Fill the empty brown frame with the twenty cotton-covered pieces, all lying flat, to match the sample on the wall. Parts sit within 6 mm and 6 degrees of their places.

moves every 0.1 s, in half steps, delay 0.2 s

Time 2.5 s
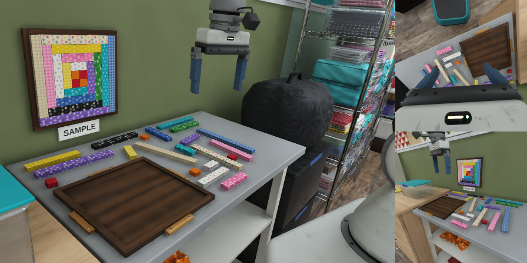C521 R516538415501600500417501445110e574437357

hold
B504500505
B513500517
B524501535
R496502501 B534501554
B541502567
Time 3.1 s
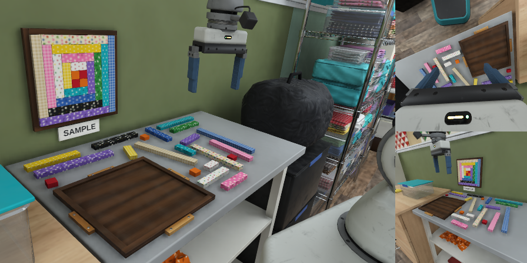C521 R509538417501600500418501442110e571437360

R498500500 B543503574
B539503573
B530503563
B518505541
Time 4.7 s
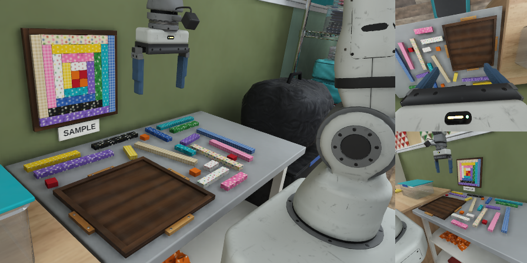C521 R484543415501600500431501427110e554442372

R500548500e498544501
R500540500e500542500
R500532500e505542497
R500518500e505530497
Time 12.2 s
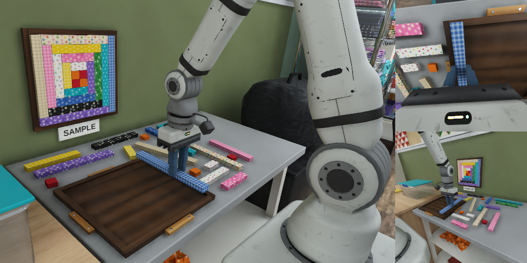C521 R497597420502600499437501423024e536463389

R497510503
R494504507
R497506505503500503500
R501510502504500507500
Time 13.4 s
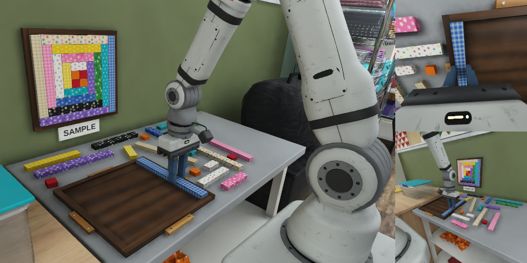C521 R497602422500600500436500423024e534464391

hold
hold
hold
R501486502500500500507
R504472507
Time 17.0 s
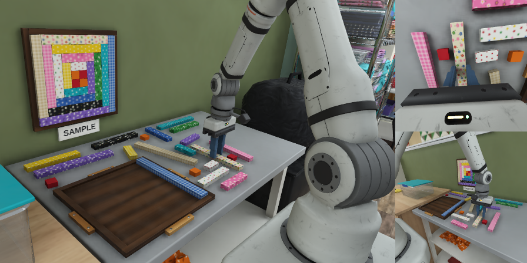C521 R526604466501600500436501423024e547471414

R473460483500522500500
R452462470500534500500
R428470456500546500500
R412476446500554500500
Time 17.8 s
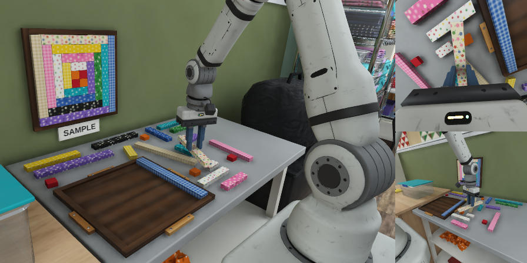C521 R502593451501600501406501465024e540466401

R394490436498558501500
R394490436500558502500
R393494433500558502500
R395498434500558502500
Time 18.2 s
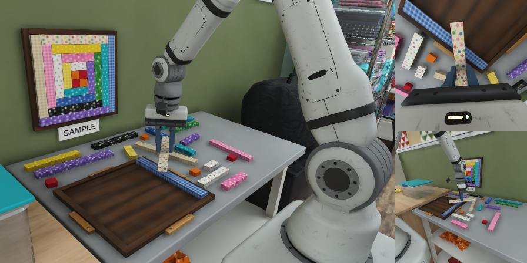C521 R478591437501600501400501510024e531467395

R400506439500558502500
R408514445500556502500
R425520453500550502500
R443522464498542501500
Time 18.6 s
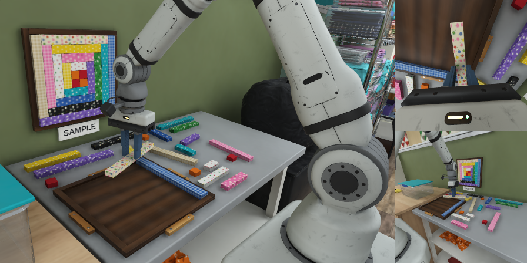C521 R461592426501600501410501543024e520471391

R462518477500530502500
R478514489500520500500
R491508496500510500500
hold
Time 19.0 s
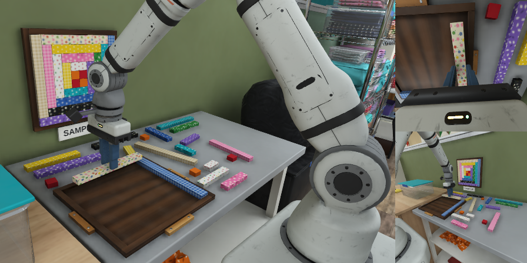C521 R452596420501600500423500564024e514475389

hold
hold
hold
R500512500
R501522502
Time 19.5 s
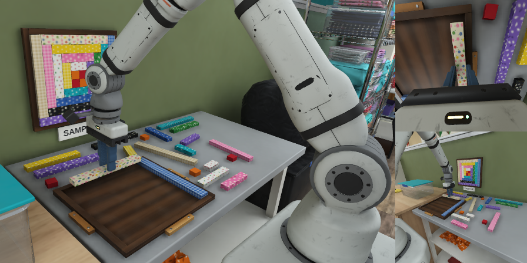C521 R451597420501600500423500564024e513475390

R501528504
R500524508
R500516510
R499506514
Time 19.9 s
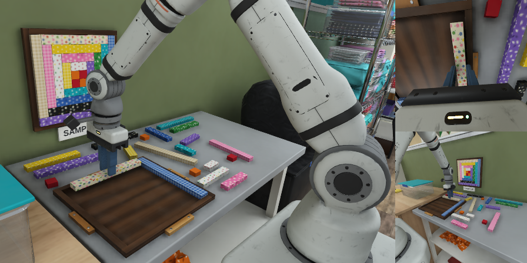C521 R452601421501600500423501564024e511478391

hold
hold
hold
R500498502500500500510
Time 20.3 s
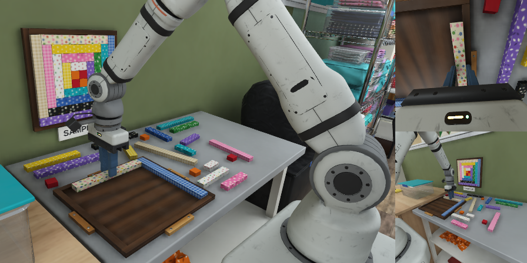C521 R451602423501600500423501564024e510479392

R500498502500500500509
hold
hold
R500500498
hold
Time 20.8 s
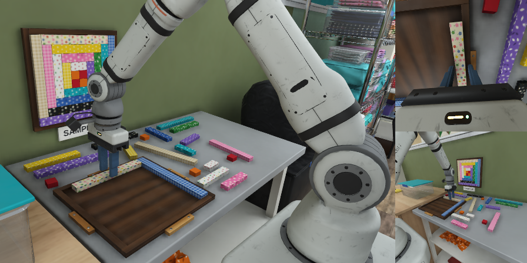C521 R451602423501600500423501564033e510479392

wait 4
R501486502500500500507
R504474509
R509466529
R518470554
R526478582
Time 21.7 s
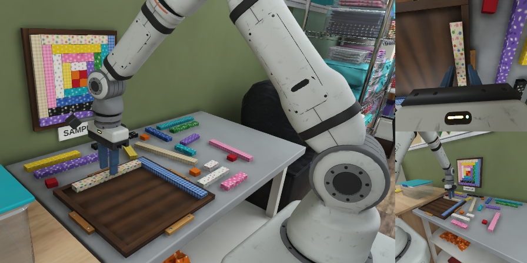C521 R452598425501600500423500564040e513477392

R531484602
R534492615
R535496619
R537498622
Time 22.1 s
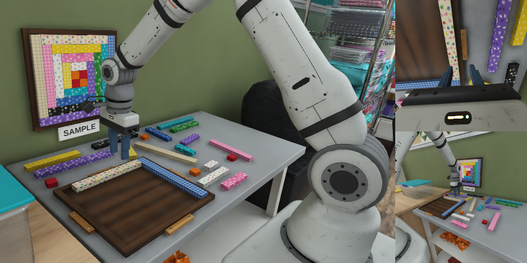C521 R457595441501600500423501564040e516478401

R537498620
R537498620
R537498620
R538498622
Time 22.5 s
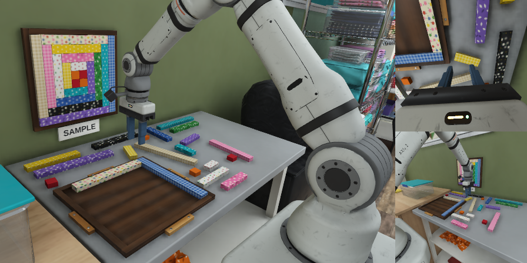C521 R464594466501600499423501564040e519484413

R538498622
R537500620
R537500620
R537502620
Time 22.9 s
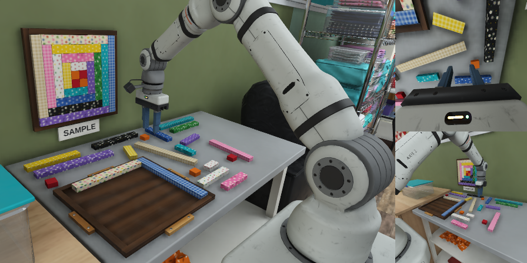C521 R472594490501600499423501564040e522493427

R537506620
R535514613
R531522604
R527526585
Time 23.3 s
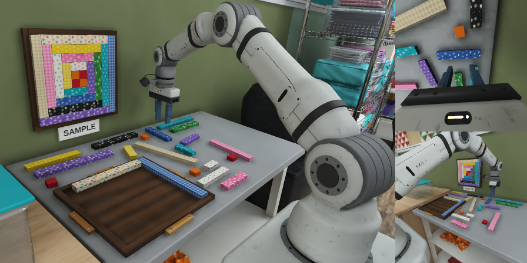C521 R479595514501600499423501564040e524510440

R519526566
R513520542
R507514524
R503506511
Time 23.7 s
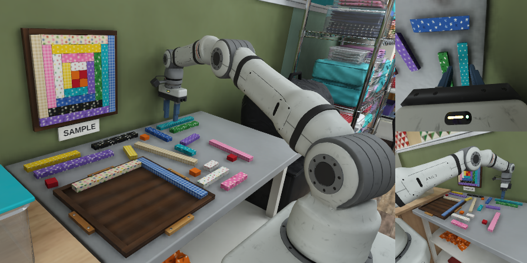C521 R484600530501600499423501564040e525530449

hold
hold
hold
hold
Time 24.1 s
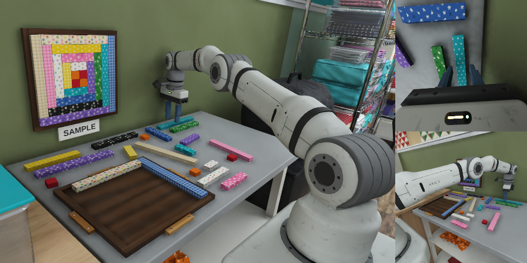C521 R485601532501600500423501564040e526533450

hold
R500510500
R502520500500500500480
R502520500
hold
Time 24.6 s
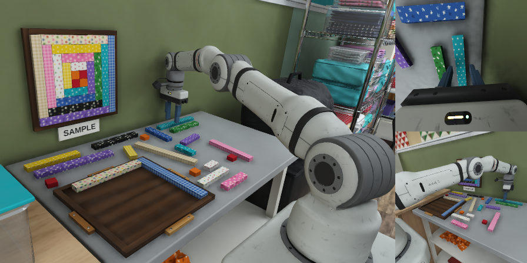C521 R485604532501600499423501564032e526534450

hold
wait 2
R500498498500500500495
hold
hold
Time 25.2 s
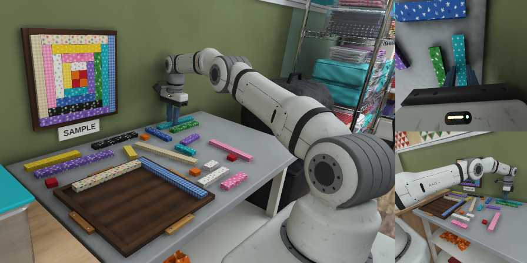C521 R485604532501600500423501564024e526534450

R500500500
hold
hold
hold
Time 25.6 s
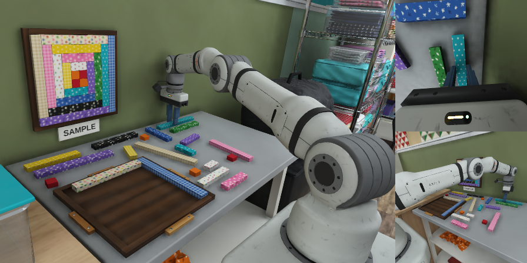C521 R485604532501600500423501564024e526534450

hold
R500484498
R500470492500494500500
R501460469502484500500
R504464441500472500500
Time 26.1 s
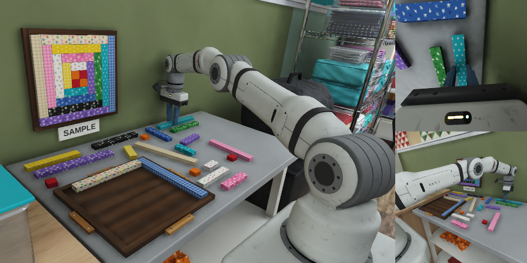C521 R485601531501600500421501562024e526531449

R505466411500462500500
R508474391500458500500
R509482377500456498500
R510488371499454498500
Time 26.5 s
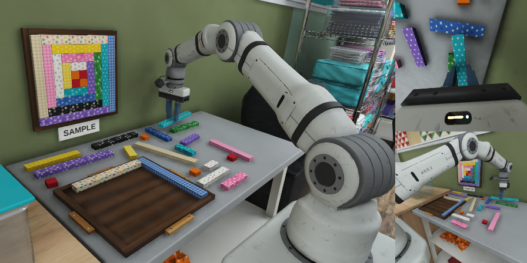C521 R486595516500600501410500543024e527505439

R509492368498454500500
R508494370498454500500
R509492368498454500500
R508492370498454500500
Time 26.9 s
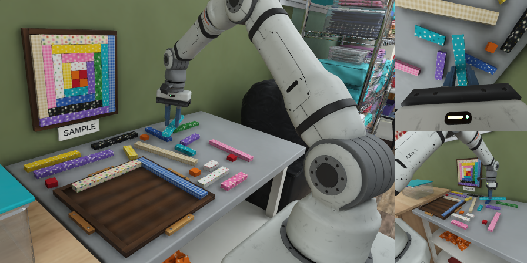C521 R487593490500600501401500512024e530485424

R508492370498454500500
R508492370498454500500
R508492370499456498500
R508492370499456498500
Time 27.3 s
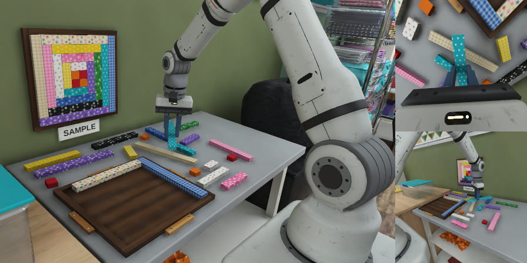C521 R489592464500600501402500479024e533472408

R506494372498454500500
R508500372498454500500
R509508379498454500500
R506516388498456500500
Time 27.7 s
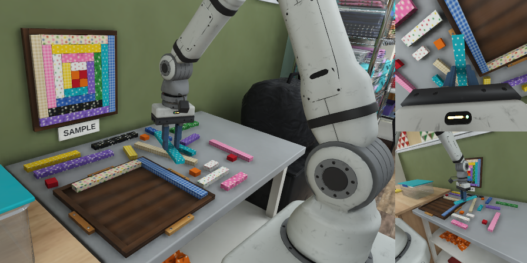C521 R491591438501600501414501450024e536464394

R505520411498460500500
R502522431498466500500
R502520455500476500500
R502516474500486500500
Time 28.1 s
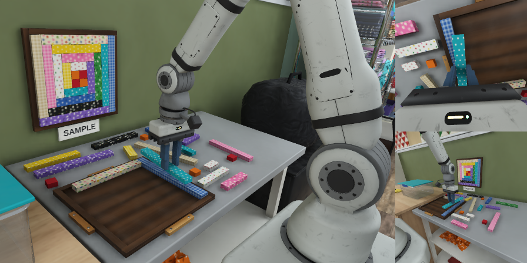C521 R492594419501600500431501428024e537462386

R500508490
hold
hold
hold
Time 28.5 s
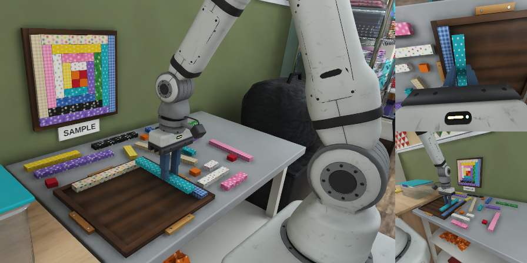C521 R492597416501600500436501423024e536462385

R500512500500498502500
R500524502
R499526506
R500518508
R500510510
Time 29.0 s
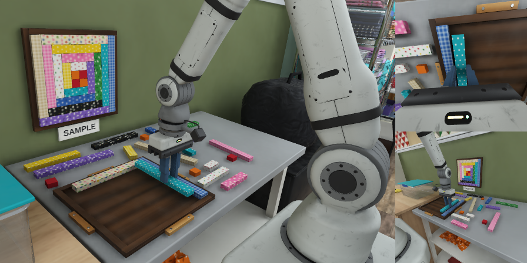C521 R492600417500600500437500423024e533463387

R499504512
R498500510
hold
hold
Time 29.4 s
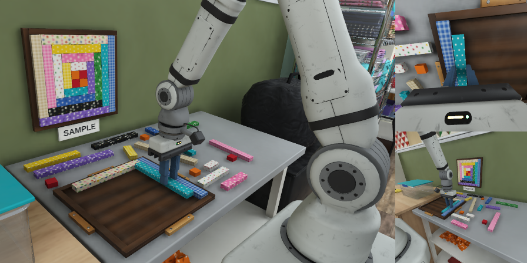C521 R492602418500600500437500423024e532464389

hold
R500500502500500500510
R500500502500500500509
hold
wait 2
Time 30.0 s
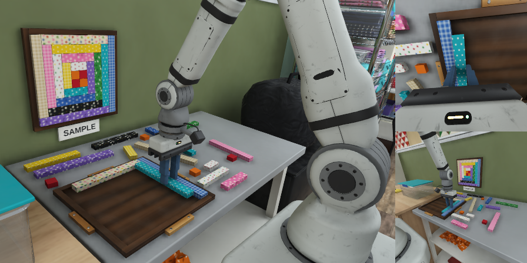C521 R492602419500600500437500423029e532464389

R500498500
hold
hold
R500500500
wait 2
R505486495500498500507
R504472491500494500500
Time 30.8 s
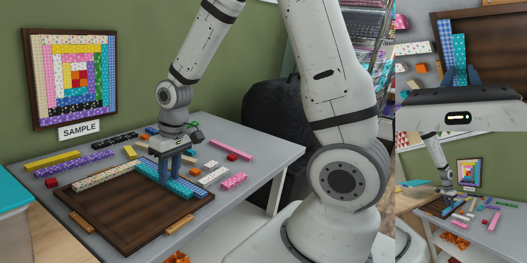C521 R492602419500600500437500423033e532464389

R488466489500482500500
R463470491500470500500
R435478497500458500500
R418486501500452500500
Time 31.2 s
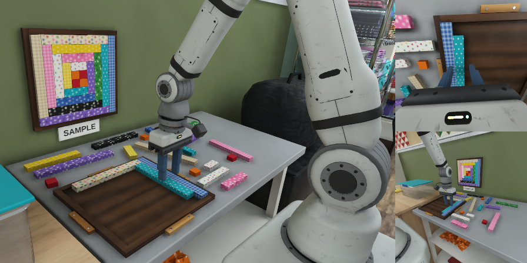C521 R488595417500600500449500414040e535462386

R403494501500450500500
R396498504500450500500
R394498505500450500500
R391498509500450500500
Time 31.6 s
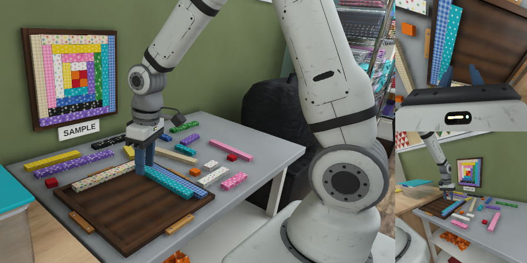C521 R471594417501600500477500403040e525467387

R389500510500450500500
R386500512500450502500
R384498513500450502500
R383498515500450502500
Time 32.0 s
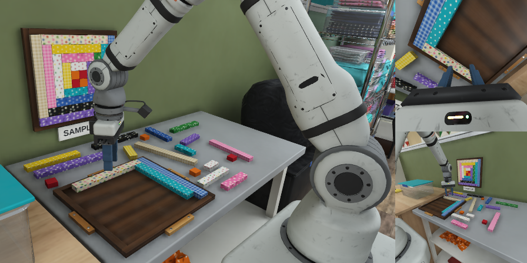C521 R448594419501600500512500401040e513476389

R381504517500450500500
R378508518500450500500
R382514521500450502500
R390520521500452502500
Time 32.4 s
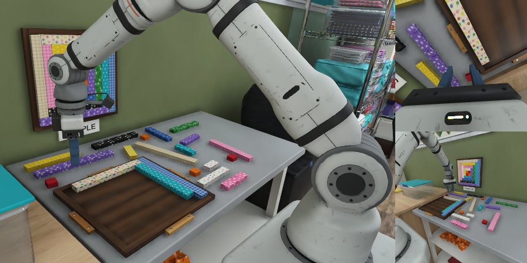C521 R424594423502600500546499411040e498490391

R407526519500456502500
R424528519500464502500
R444522517501474502500
R463514516501484502500
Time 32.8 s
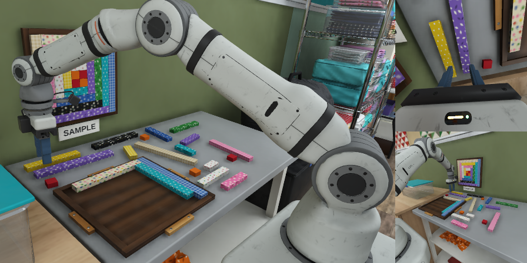C521 R405599427502600499571498429040e486510394

R482506508
R493502504
R500500502500500500500
hold
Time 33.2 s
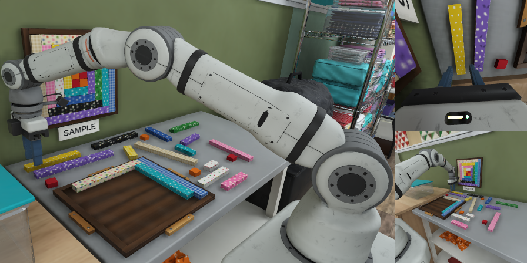C521 R400601429501600500576499435040e483518396

hold
R500510500
R501520502502500500480
R501520502
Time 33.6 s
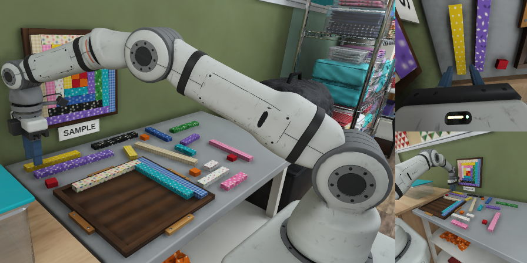C521 R400602429501600500576499435040e483518396

hold
hold
hold
hold
